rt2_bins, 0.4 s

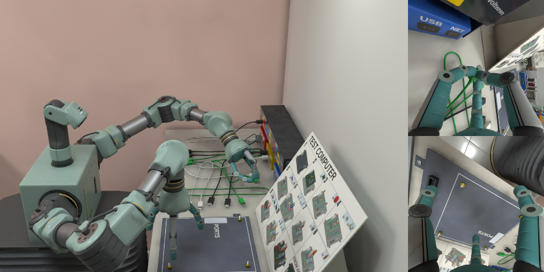R 388 -272 83, 0 0 -100, 0 100 0, 142, tips 0 -82 147, 71 41 147, -71 41 147. L 647 67 62, 46 -67 -58, 34 -48 81, 5, tips 0 7 142, 13 0 144, -11 -4 144. Base. Camera 446 -1233 805, 2 91 -41, 100 -2 0

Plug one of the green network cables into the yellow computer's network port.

0 128 128 128 128 128 128 0 128 128 128 128 128 128 128 128 128 138 191 130 125 129 215 236 128 128 128 128 128 128 128 128 128 128 128 128
